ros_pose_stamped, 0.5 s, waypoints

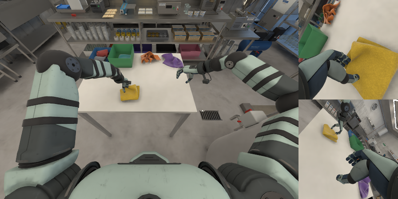R 579 -209 964, 9 15 -98, 52 84 18, 50, tips 13 8 104, 18 70 105, 3 71 105, -11 71 102. L 606 175 838, -24 4 -97, -96 14 24, 45, tips 13 -11 104, 18 -68 105, 3 -69 105, -10 -69 102. Base. Head 0 56. Camera 127 -1 1412, 56 0 -83, 0 -100 0
right_pose: {position: {x: 0.5792, y: -0.2086, z: 0.9638}, orientation: {x: 0.272, y: 0.958, z: 0.086, w: 0.024}}
right_gripper: {position: 0.0503}
right_thumb: {thumb_x: 0.0129, thumb_y: 0.0076, thumb_z: 0.1043}
right_index: {index_x: 0.0176, index_y: 0.0703, index_z: 0.1052}
right_middle: {middle_x: 0.0031, middle_y: 0.0706, middle_z: 0.1052}
right_ring: {ring_x: -0.0106, ring_y: 0.0709, ring_z: 0.1023}
left_pose: {position: {x: 0.6063, y: 0.1753, z: 0.8377}, orientation: {x: 0.648, y: -0.752, z: -0.094, w: 0.079}}
left_gripper: {position: 0.0448}
left_thumb: {thumb_x: 0.0126, thumb_y: -0.0107, thumb_z: 0.1042}
left_index: {index_x: 0.0177, index_y: -0.0678, index_z: 0.1051}
left_middle: {middle_x: 0.0033, middle_y: -0.0685, middle_z: 0.1051}
left_ring: {ring_x: -0.0101, ring_y: -0.0690, ring_z: 0.1020}
base: {forward: 0.0000, left: 0.0000, turn_left: 0.000}
head: {pan: 0.000, tilt: 0.978}

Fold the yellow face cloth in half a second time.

right_pose: {position: {x: 0.5792, y: -0.2085, z: 0.9639}, orientation: {x: 0.273, y: 0.958, z: 0.085, w: 0.023}}
right_thumb: {thumb_x: 0.0128, thumb_y: 0.0070, thumb_z: 0.1041}
right_index: {index_x: 0.0171, index_y: 0.0712, index_z: 0.1047}
right_middle: {middle_x: 0.0039, middle_y: 0.0710, middle_z: 0.1052}
right_ring: {ring_x: -0.0103, ring_y: 0.0711, ring_z: 0.1018}
left_pose: {position: {x: 0.6101, y: 0.1719, z: 0.8360}, orientation: {x: 0.687, y: -0.718, z: -0.082, w: 0.081}}
left_gripper: {position: 0.0322}
left_thumb: {thumb_x: 0.0127, thumb_y: -0.0172, thumb_z: 0.1043}
left_index: {index_x: 0.0177, index_y: -0.0601, index_z: 0.1052}
left_middle: {middle_x: 0.0034, middle_y: -0.0607, middle_z: 0.1051}
left_ring: {ring_x: -0.0101, ring_y: -0.0612, ring_z: 0.1020}
base: {forward: 0.0003, left: 0.0001, turn_left: 0.000}
